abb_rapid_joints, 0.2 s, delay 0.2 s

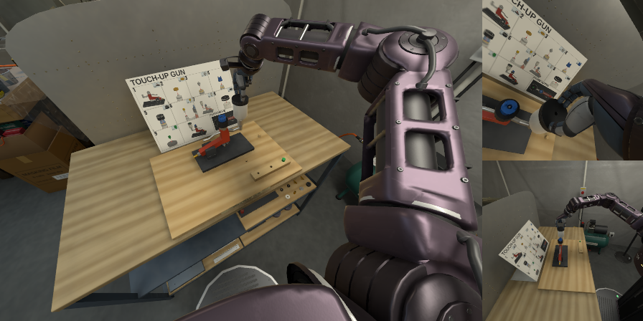R joints 117 40 -111 85 83 -62 50, 615 -183 1105, 0 0 -100, 100 -3 0, 37, tips 12 15 105, 20 64 105, 5 64 105, -8 34 56, -18 33 50. Torso joints 664. Base. Camera 124 -26 1380, 61 -20 -77, -31 -95 0
MoveAbsJ [116.8,40.1,-111.5,85.0,82.7,-62.3,49.9], vmax, fine, tool0;
g_MoveTo 36.6;
Set_thumb [12.3,14.8,104.6];
Set_index [19.6,64.0,105.3];
Set_middle [4.9,63.9,105.3];
Set_ring [-8.1,34.0,55.5];
Set_little [-18.0,32.6,50.0];
Set_torso [663.8];
Set_base [0.0,0.0,0.0];

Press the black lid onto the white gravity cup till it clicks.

MoveAbsJ [115.0,40.3,-112.0,85.6,81.1,-60.9,51.1], vmax, fine, tool0;
g_MoveTo 37.6;
Set_thumb [12.3,13.8,104.6];
Set_index [19.6,63.8,105.8];
Set_middle [5.0,63.4,105.0];
Set_ring [-8.2,34.0,55.6];
Set_little [-17.6,32.5,50.5];
Set_base [0.0,0.1,0.0];
